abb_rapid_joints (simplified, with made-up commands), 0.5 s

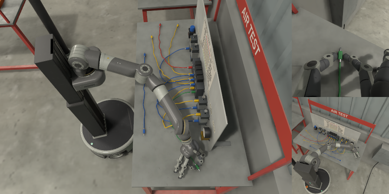R joints 16 106 -90 59 94 47 74, 589 -683 23, 19 -63 -75, -96 -28 -1, 16, tips 0 -21 176, 30 125 156, 0 18 178, -30 125 156. Torso joints 866. Base. Camera 342 -923 1368, 3 50 -87, 97 -21 -8
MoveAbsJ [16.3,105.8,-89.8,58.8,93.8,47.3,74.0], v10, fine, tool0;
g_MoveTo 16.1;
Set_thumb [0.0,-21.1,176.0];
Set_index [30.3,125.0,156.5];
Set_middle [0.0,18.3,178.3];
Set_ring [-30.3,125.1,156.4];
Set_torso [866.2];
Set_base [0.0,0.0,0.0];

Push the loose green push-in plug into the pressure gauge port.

MoveAbsJ [16.6,106.0,-89.8,58.1,93.4,47.4,74.4], v10, fine, tool0;
g_MoveTo 0.0;
Set_thumb [0.0,-7.4,171.7];
Set_index [30.3,122.0,159.4];
Set_middle [0.0,-1.7,170.7];
Set_ring [-30.3,122.1,159.4];
Set_base [0.2,0.0,0.0];
